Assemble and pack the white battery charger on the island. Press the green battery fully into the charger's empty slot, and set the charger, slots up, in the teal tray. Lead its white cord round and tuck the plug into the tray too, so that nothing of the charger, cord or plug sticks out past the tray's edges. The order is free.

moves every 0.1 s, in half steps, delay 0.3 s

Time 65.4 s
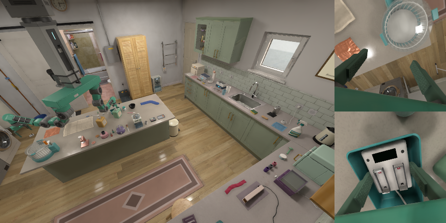C539 R257859699500600500559500419084e260777606 L070776495500600500475500403104e162733495

hold
hold
hold
hold
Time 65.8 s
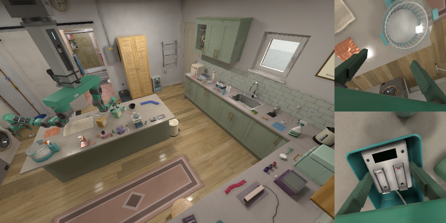C539 R257859699500600500559500419084e260777606 L070776495500600500475500403104e162733495

hold
R500502500500500500510
R500502500500500500505
hold
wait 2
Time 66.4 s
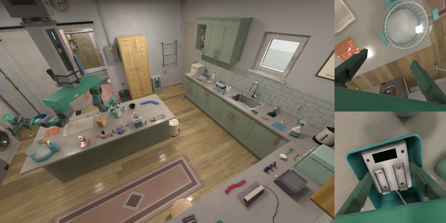C539 R257859699500600500558500419084e260777606 L070776495500600500475500403104e162733495

R500500500
R500494500
R500484500
R500464500
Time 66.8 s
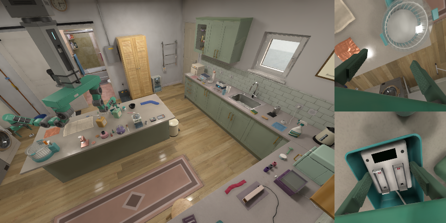C539 R257859699500600500559500419089e260777606 L070776495500600500475500403104e162733495

R500442500
R496428501500502500460
R486428501500508500460
R466438498498518501460
